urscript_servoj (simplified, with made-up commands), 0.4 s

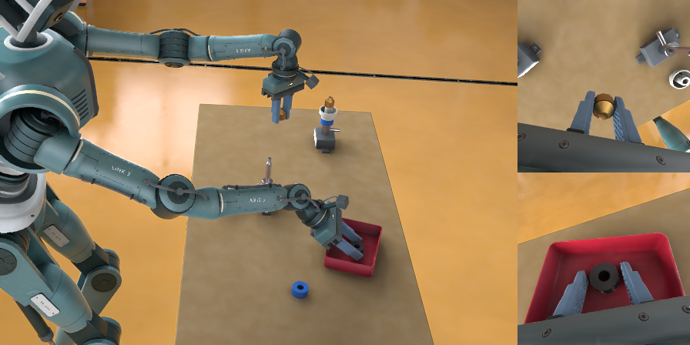R joints 60 9 -51 32 10 -39 -130, 767 -233 839, 76 -18 -63, -23 -97 -1, 48. L joints 81 3 -49 37 -129 105 149, 630 122 997, 0 0 -100, -83 -55 0, 26. Torso joints 403. Base. Camera 259 -1529 1997, 16 80 -57, 99 -15 6
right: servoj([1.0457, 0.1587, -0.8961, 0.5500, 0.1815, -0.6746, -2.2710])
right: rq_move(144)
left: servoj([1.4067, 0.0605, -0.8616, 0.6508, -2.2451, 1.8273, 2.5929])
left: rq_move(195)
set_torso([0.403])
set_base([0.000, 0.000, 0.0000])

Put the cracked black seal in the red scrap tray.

right: servoj([1.0350, 0.1876, -0.8930, 0.6269, 0.1928, -0.7289, -2.2778])
right: rq_move(91)
left: servoj([1.4069, 0.0614, -0.8612, 0.6536, -2.2448, 1.8294, 2.5944])
left: rq_move(255)
set_base([0.000, 0.000, 0.0004])
